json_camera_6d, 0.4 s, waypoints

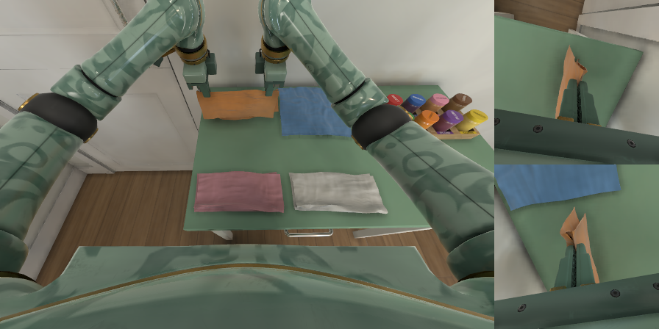R 65 -222 494, 0 28 96, 1 96 -28, 3. L -122 -218 493, 0 28 96, -2 -96 28, 2. Base. Head 0 62. Camera 1284, 0 -47 -88
{"right": {"position": [0.065, -0.222, 0.494], "rotation": [1.000, -0.014, 0.000, 0.014, 0.960, -0.279], "gripper": 0.003}, "left": {"position": [-0.122, -0.218, 0.493], "rotation": [-1.000, 0.020, -0.008, -0.021, -0.961, 0.277], "gripper": 0.002}, "base": [0.000, 0.000, 0.000], "head": [-0.001, 1.081]}

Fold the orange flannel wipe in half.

{"right": {"position": [0.066, -0.222, 0.494], "rotation": [1.000, -0.015, -0.002, 0.014, 0.961, -0.278], "gripper": 0.002}, "left": {"position": [-0.122, -0.218, 0.493], "rotation": [-1.000, 0.019, -0.010, -0.021, -0.961, 0.276], "gripper": 0.003}, "base": [0.000, 0.000, 0.000], "head": [0.000, 1.080]}
